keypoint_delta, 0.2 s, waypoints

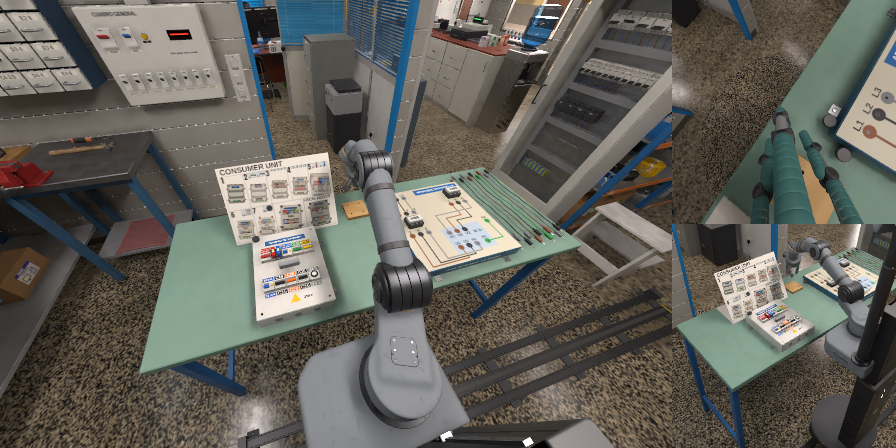R 132 666 868, 25 83 50, 96 -27 -4, 50. Base. Camera 737, 0 73 68, 100 0 0

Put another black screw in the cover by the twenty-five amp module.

R501505502 B500500500
